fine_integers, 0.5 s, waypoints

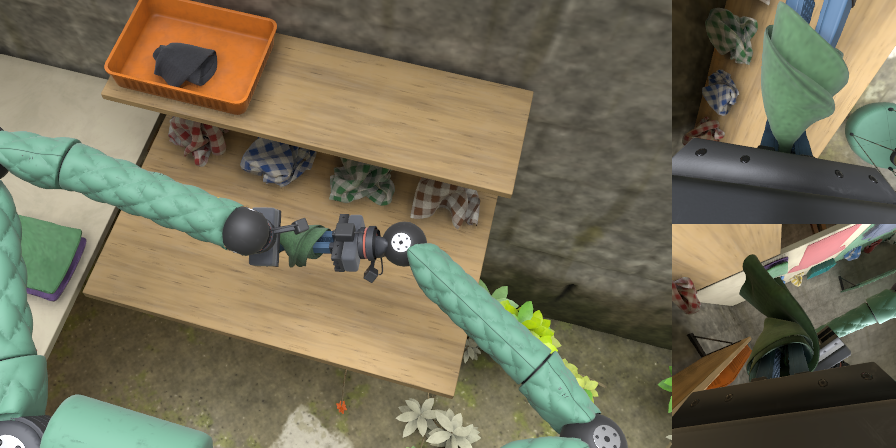R 631 -64 299, -15 97 -21, -98 -11 16, 12. L 629 -17 275, 40 -14 -91, -90 -22 -36, 12. Base. Camera -19 -317 1705, 45 12 -89, 28 -96 1
63146,-6446,29947,-14025,14256,13077,1230,62945,-1748,27503,-22639,18587,-6104,1165,0,0,0

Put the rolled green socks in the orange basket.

63360,-8643,30456,-14035,14257,13082,1246,62965,-1766,27564,-22706,18486,-6070,669,1,-3,2
